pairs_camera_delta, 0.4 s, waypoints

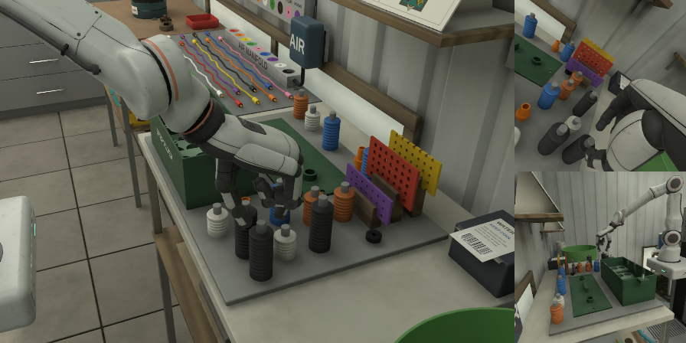R 9 64 789, 6 84 54, 95 -21 23, 20, tips 21 37 176, 22 95 178, 9 62 105, -14 57 93, -31 55 84. Base. Camera 612, 0 -85 -52

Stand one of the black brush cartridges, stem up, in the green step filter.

position x=+0 y=+14 z=+8 rotation rx=-0.2 ry=-0.3 rz=+0.3 grip=-10 thumb thumb_x=+0 thumb_y=+6 thumb_z=+1 index index_x=+0 index_y=-9 index_z=+0 middle middle_x=+0 middle_y=+0 middle_z=-1 ring ring_x=+0 ring_y=+0 ring_z=+0 little little_x=+1 little_y=+1 little_z=-1 | base forward=+0 left=+0 turn_left=+0.0
